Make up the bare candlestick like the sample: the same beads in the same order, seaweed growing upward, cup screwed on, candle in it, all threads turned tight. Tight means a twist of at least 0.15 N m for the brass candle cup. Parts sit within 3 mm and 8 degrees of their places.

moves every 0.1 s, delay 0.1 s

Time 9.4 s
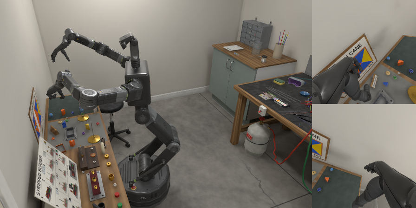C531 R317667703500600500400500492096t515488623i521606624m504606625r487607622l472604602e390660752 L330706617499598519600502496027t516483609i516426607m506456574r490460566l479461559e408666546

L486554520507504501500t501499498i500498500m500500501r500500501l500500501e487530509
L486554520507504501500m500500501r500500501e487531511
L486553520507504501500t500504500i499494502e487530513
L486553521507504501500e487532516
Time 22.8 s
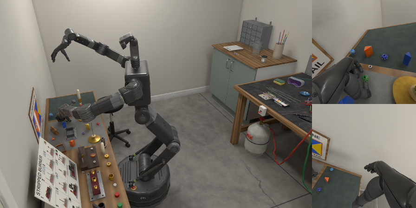C531 R317667704500600500400500492096t515488623i521606624m504606625r487607622l472604602e390660752 L325771647513595530586505449018t517477606i517431608m506457574r490459566l479461560e394703568

L501507499t499501500i500502499m500500499r500500499l500500499e499502503
Lt500501500i500500499m500499500r500501500
Lt500499500i500499500m500500501
Lm500500501
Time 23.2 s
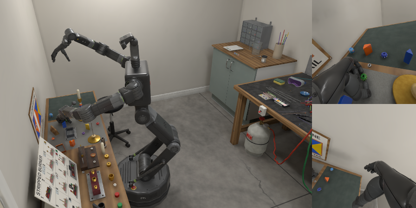C531 R317667704500600500400500492096t515488623i521606624m504606625r487607622l472604602e389660752 L325773647512595530586505450018t517476606i517431607m506456574r491460566l479461559e394704569

Lt499499500l500500501
Lt500496501i501505500
Lt500496501
Li501505500
Lt499497501i500505500
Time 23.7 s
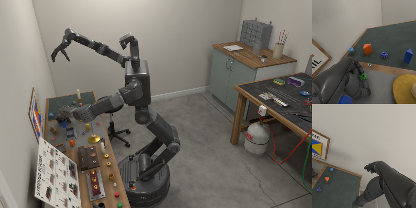C531 R317667703500600500400500492096t515488623i521606624m504606625r487607622l472604602e389660752 L325773647512595530586505450012t518473606i518435608m506456575r490460566l479461560e394704569

Li500505500
Lt499498500i500505500
Lt499501500i500501499
Lt500498499i501503498m500500497r500499498l500500498
L502497499r500500497
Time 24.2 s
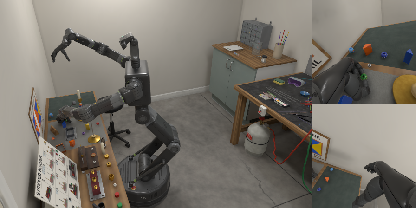C531 R317667704500600500400500492096t515488623i521606624m504606625r487607622l472604602e389660751 L325773647512595530586505450009t518471606i518439608m506456575r490460566l479461560e394704569

L502488499t500496499i501504498m500500497l501500497
L504477497500501500500i500504499m500500497r500500497
L508468492500503501500t500499499i500503499m500500497r500500497l501500497
L514464484500505500500m500500497
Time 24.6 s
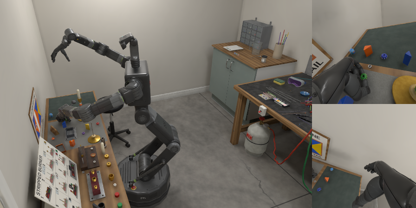C531 R317667704500600500400500492096t515488623i521606624m504606625r487607622l472604602e389660752 L325770647513595530586505449007t518470606i518439608m506456571r491460563l479461557e394702568

L520461476501507500500r499499498l500499499
L525461470501509500500e519484465
L529465466500509500500e523484463
L532470464500509499500r500499500e526487464
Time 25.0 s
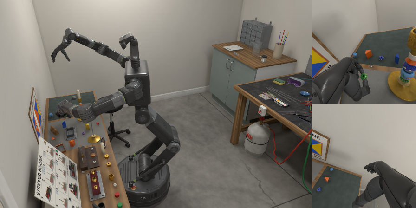C531 R317667704500600500400500492096t515488623i521606624m504606625r487607622l472604602e390660752 L332756638514595529581506442008t518470606i518438608m506456568r490460560l479460555e399696556

L534475462500509499500t500498499i501504498r500499499l500500499e529491465
L536477461500509499500m500500499
L536480461500508500500i501505498m500499498r500499498l500499498
L537484461500508500500t499498499
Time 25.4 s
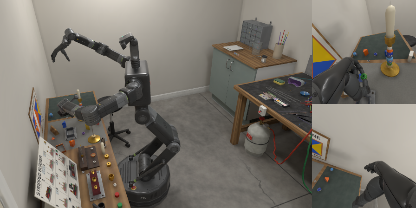C531 R317667703500600500400500492096t515488623i521606624m504606625r487607622l472604602e390660752 L344745624518595527574505433007t518470606i518438608m506456568r490459560l479460554e410691542

L538486460500508499500m500499498
L539487461500509499500r500499499l500500499
L539488461500509499500
L540488462500509499500e540493480
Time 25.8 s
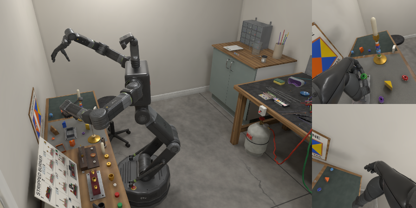C531 R317667703500600500400500492096t515488623i521606624m504606625r487607622l472604602e389660752 L360739606520595525566506425008t518469606i518438608m506455565r490458558l478459553e429690528

L541487463500509499500
L542487466500509499500
L541487469500510499500
L535487475500509499500
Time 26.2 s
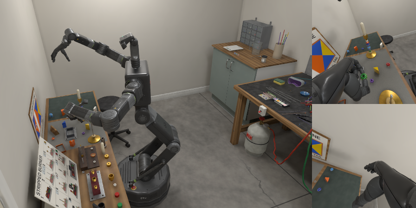C531 R317667703500600500400500492096t515488623i521606624m504606625r487607622l472604602e389660752 L374735594523595523558505419008t518469606i518438608m506455565r490457558l478459552e442687523

L527488483500507499500
L518492490500505499500
Lt500499499i500504498
Lt500500499i500503499m500501501r500501501l501500501
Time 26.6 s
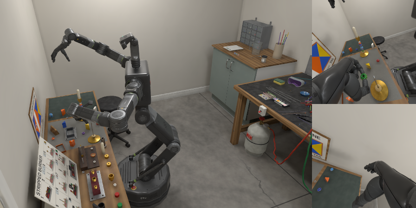C531 R317667703500600500400500492096t515488623i521606624m504606625r487607622l472604602e389660751 L385731586525595520550505414008t518469606i518438608m506455565r490457558l478459552e452686520

Lm500501502
Lr500501502l501501502
L502499502m500500502
L509499505
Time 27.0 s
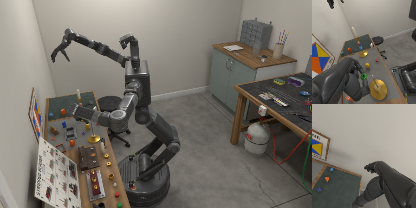C531 R317667703500600500400500492096t515488623i521606624m504606625r487607622l472604602e389660751 L385731585526594520549505413008t518470606i518438608m506456567r490458559l479459553e452686520

L515499509
L516500509
L513502508
L507505504
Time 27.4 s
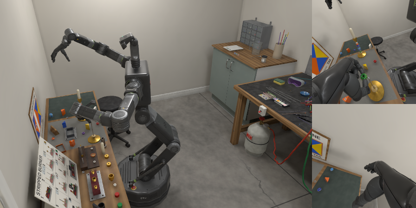C531 R317667703500600500400500492096t515488623i521606624m504606625r487607622l472604602e389660751 L389731588526594520549505413008t518470606i518438608m506456568r490459560l479460554e455686520

L504507502
L501507501
L500508501
L500515501
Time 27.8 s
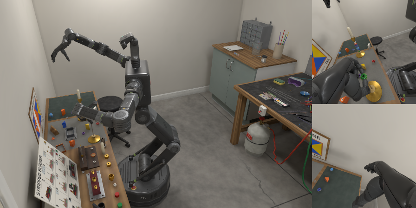C531 R317667703500600500400500492096t515488623i521606624m504606625r487607622l472604602e389660751 L391734589526594520549505413008t518470606i518438608m506456568r490459560l479460554e455686520

L501524500
L501531500
L501534500
L501536501
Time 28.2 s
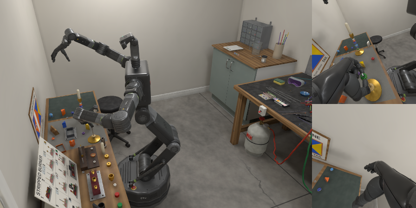C531 R317667703500600500400500492096t515488623i521606624m504606625r487607622l472604602e389660751 L391742589526594520549505413008t518470606i518438608m506456568r490459560l479460554e455688520

L501536501
L501533500e494505501
L501527500
L500521500
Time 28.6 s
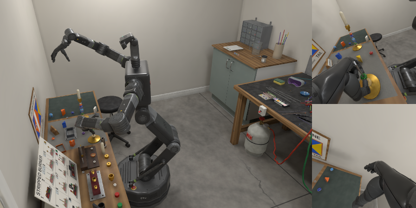C531 R317667703500600500400500492096t515488623i521606624m504606625r487607622l472604602e389660751 L391756589526594520549505413008t518470606i518438608m506456568r490459560l479460554e452691521

L501516501
L501508500
hold
hold
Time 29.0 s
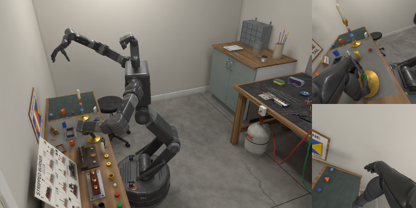C531 R317667703500600500400500492096t515488623i521606624m504606625r487607622l472604602e389660751 L391763589526594520549505413008t518470606i518438608m506456568r490459560l479460554e451692521

hold
Li501502499
L501499501500499501500t501500500i500501500
Lt500501500i500499500
L500499500500500500500t500502500i500498500
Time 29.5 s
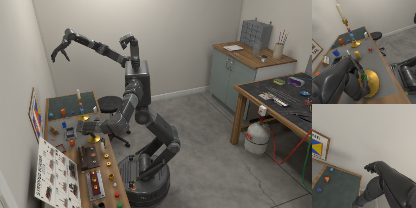C531 R317667703500600500400500492096t515488623i521606624m504606625r487607622l472604602e389660751 L391763589526595520550505413008t518470606i518438608m506456568r490459560l479460554e451692521

L493495496t499503500i499497500
L483491493t499503500i499497500
L473487496500499500500t499505500i499493499m500500502r500500502l500500502
L467484504500497500500t499503500m500500504l500501502
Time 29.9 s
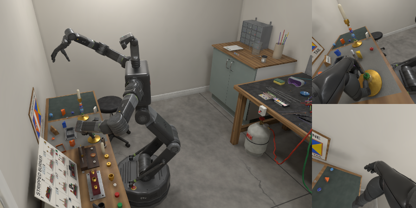C531 R317667703500600500400500492096t515488623i521606624m504606625r487607622l472604602e389660751 L388762587526595520550505413013t518473606i517435609m506456568r490459560l479460554e449693521

L462482517501495499500i500497499m500500505l500502503
L459481527501494499500r500500502l500501503
L459484533501493499500m500500502l500500502e460498515
L459486535500492500500m500500501r500500502e461498517
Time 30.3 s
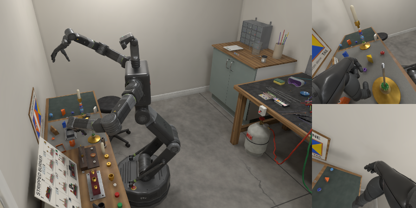C531 R317667703500600500400500492096t515488623i521606624m504606625r487607622l472604602e389660751 L374756592526594523554505416019t517476606i517430607m506456573r490459562l479462558e438694525

L459490537500492500500r500500502l500500501e460499520
L461493539500492500500m500500501
L462496540501492500500r500501501
L462499541501492500500r500501501
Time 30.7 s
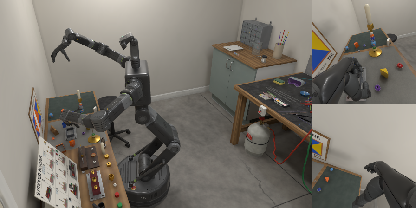C531 R317667703500600500400500492096t515488623i521606624m504606625r487607622l472604602e389660751 L356752608524593526564505423018t517476606i517430607m506456574r490459565l478461559e419694535

L463502542501492499500
L465504543501492499500e465501533
L467507544501491500500e467501535
L468509544501491500500e470503537
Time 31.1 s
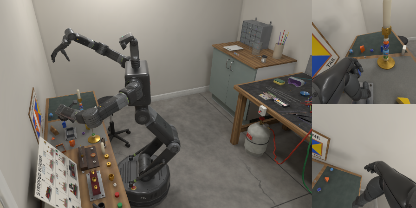C531 R317667703500600500400500492096t515488623i521606624m504606625r487607622l472604602e389660751 L343753623524593530571505429018t517476606i517430607m506456574r490460566l478461559e408695545

L470513544501490500500e472506539
L472516544501490500500e474507541
L476518542501490500500e477507541
L479518539501490500500
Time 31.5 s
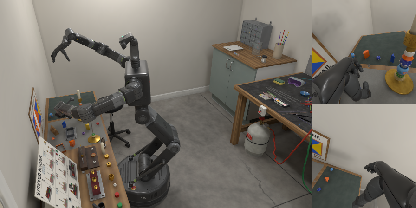C531 R317667703500600500400500492096t515488623i521606624m504606625r487607622l472604602e389660752 L330758641521592534579505439018t517476606i517430607m506456574r490460566l478461559e397697560

L485516531501491500500
L491513522501493500500
L497507510
L500503503500498501500
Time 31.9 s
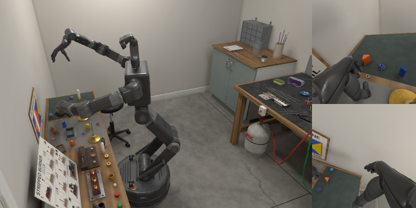C531 R317667704500600500400500492096t515488623i521606624m504606625r487607622l472604602e390660752 L323764655517591537586505449018t517476606i517430607m506456574r490460566l478461559e391700574

hold
hold
hold
hold
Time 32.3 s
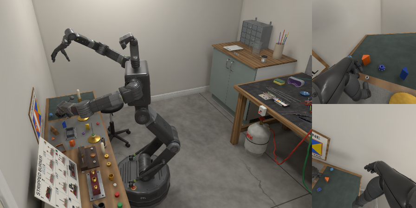C531 R317667704500600500400500492096t515488623i521606624m504606625r487607622l472604602e390660752 L323765655516591537586505450018t517476606i517430607m506456574r490460566l478461559e391699574

hold
L501498498
hold
hold
L501499499
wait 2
L500505504t500496500i500504500
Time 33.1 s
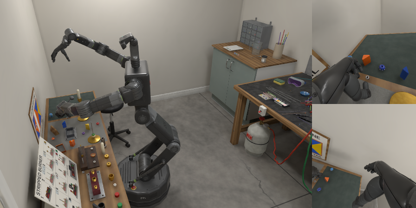C531 R317667704500600500400500492096t515488623i521606624m504606625r487607622l472604602e390660752 L323765655516591537586505450018t517476606i517430607m506456574r490460566l478461559e391699573

L499511508t500498500i500502500m500500499
L499515510m500501500
L498515507i500501500
L500514504t500498499i500503499m500500498r500500499l501499499
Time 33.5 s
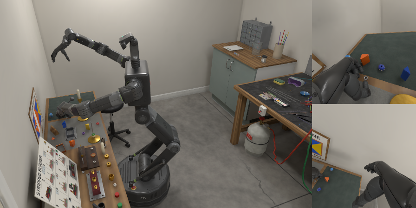C531 R317667704500600500400500492096t515488623i521606624m504606625r487607622l472604602e390660752 L322769657516591537586505449015t517474606i517432607m506457574r490460566l478461559e391704578

L501512500t500499500i500500501m500499500r500500501l501500500
L501506499t500498500i500502500m500499500r499500500
Li500501501m500500501r500500501l500500501
Li500502499r500500499
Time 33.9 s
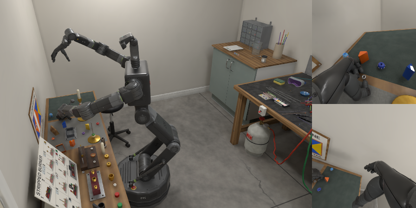C531 R317667704500600500400500492096t515488623i521606624m504606625r487607622l472604602e390660752 L322773658516591537586505450013t517473605i517433608m506456573r490460566l479461559e391706579

Li500499500r500500501
Lt500500501i500499500r499500500
Lt500496501i500504500r500500501
Lt500496501
Lt500496501i501505500
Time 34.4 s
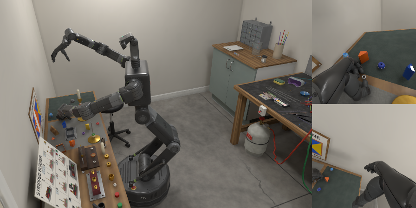C531 R317667704500600500400500492096t515488623i521606624m504606625r487607622l472604602e389660752 L322773658516591537586505450009t518470606i518436608m506456574r490460566l479461560e391706579

Lt500497500i501505500
Li500505500
Lt499498500i500505500
Lt499502500i500501499r500500499
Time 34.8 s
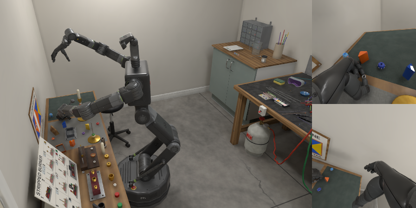C531 R317667704500600500400500492096t515488623i521606624m504606625r487607622l472604602e389660752 L322773658516591537586505450003t518467606i518441608m506456574r490460567l479461560e391706579

Lt500499499i501502498m500500499r500500498l500500498
L502496499t500498499m500500497r500500497l501500497
L502486498t500497499i500503499r500500497
L505477491500501500500m500500497r500500497l501500497e500483486
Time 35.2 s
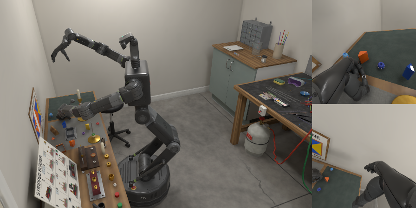C531 R317667704500600500400500492096t515488623i521606624m504606625r487607622l472604602e389660752 L322772658516591537586505450003t518467606i519442607m506456571r490460564l479461557e391705578

L512472480500502500500t500499500m500500497r500500497e504480474
L519471468500504500500m500500497l500499498e511481462
L524470460501505500500r500499498e517483455
L527470456501506500500
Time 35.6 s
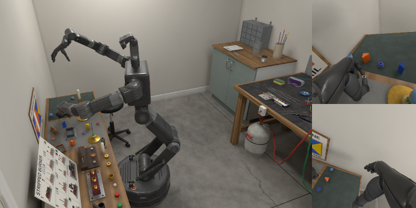C531 R317667704500600500400500492096t515488623i521606624m504606625r487607622l472604602e390660752 L327763650517592536584505447002t518467606i518442608m507456568r490460561l479460555e393699570

L529471454500506499500
L530473455500507499500
L531474455500507499500t500497499i501504499m500500499l500500499
L533476456500508500500i501505498r499499499e533492463
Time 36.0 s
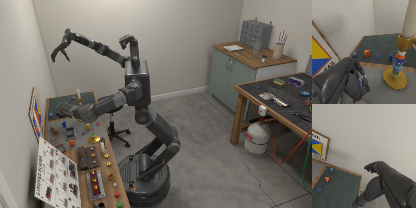C531 R317667703500600500400500492096t515488623i521606624m504606625r487607622l472604602e389660752 L337752632520591535580505440002t518467606i518442608m507456568r490459560l479460554e402693552

L534477455500508500500t500496498m500499498r499499498l500499499e534492466
L535479456500509500500m500499498l500499499e536492468
L537481456500509499500r500499498
L539482458500510499500m500500499l500500499
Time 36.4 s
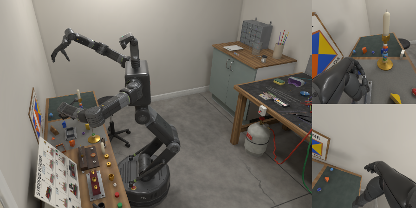C531 R317667703500600500400500492096t515488623i521606624m504606625r487607622l472604602e390660752 L350744615523592532573505432003t518467606i519442608m507455565r490458558l478459553e416690537

L540483459501510499500
L543484461501511499500
L545485463500512499500
L545484467500512499500
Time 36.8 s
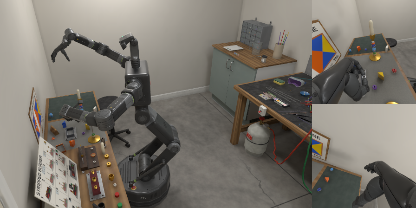C531 R317667703500600500400500492096t515488623i521606624m504606625r487607622l472604602e389660751 L366738599528591530564506423003t518467606i518442608m507456565r490458557l478459552e431689527

L545483470500512500500
L540483476500510500500
L531486483500508499500
L519490490500506499500
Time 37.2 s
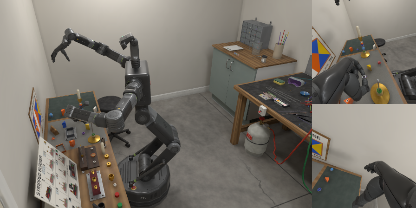C531 R317667703500600500400500492096t515488623i521606624m504606625r487607622l472604602e389660751 L382732587531592525553506415003t518467606i518442608m507456565r490458557l478459552e446687522

L509495496
Lt500497498
Lt500498499i501503499m500500501r500500501l501500501
Lm500500502r500501502
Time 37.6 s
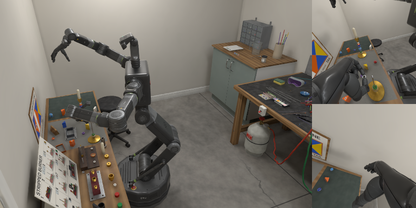C531 R317667703500600500400500492096t515488623i521606624m504606625r487607622l472604602e389660751 L386730585533591524549505413003t518467606i519442608m507456565r490458557l478459552e450686521

Ll501501502
Li500503498m500501502r500501502
hold
L501499502
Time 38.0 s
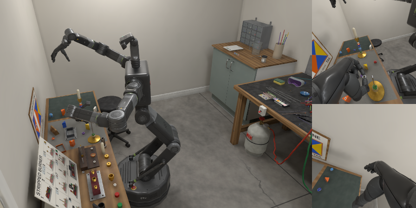C531 R317667703500600500400500492096t515488623i521606624m504606625r487607622l472604602e389660751 L386731585533591524549505413002t518467606i519442608m507456567r490459560l479460554e450686521

hold
hold
hold
L508499505
L514500509
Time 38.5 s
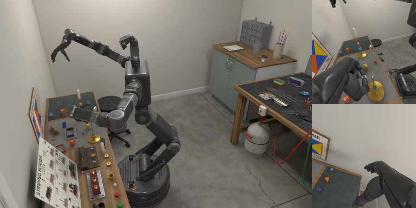C531 R317667703500600500400500492096t515488623i521606624m504606625r487607622l472604602e389660751 L386731586533591524549505413002t518467606i518442608m507457568r490459560l479460554e450686521

L516501510
L513502508
L508504505
L504506502
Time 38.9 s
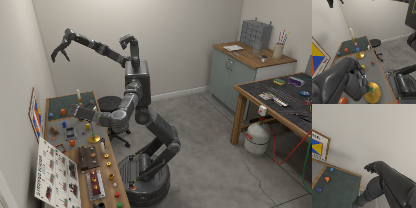C531 R317667703500600500400500492096t515488623i521606624m504606625r487607622l472604602e389660751 L390731589533591524549505413002t518467606i518442608m507457568r490459560l479460554e453686520

L501506501
L500507501
L501512501e499499500
L501518501
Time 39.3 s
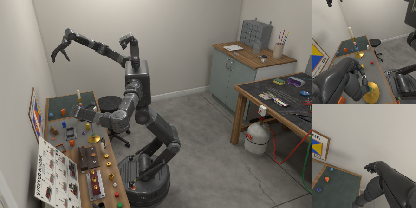C531 R317667703500600500400500492096t515488623i521606624m504606625r487607622l472604602e389660751 L391734589533591524549505413002t518467606i518442608m507457568r490459560l479460554e453687520

L501525501
L501531501
L501533500
L501533500
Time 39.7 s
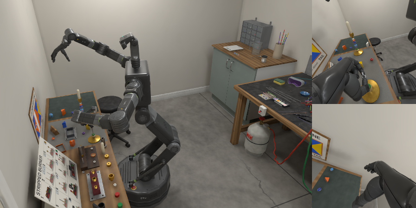C531 R317667703500600500400500492096t515488623i521606624m504606625r487607622l472604602e389660751 L391743589533591524549505413002t518467606i518442608m507457568r490459560l479460554e452688521

L501530501
L501526501
L501519501
L501514501
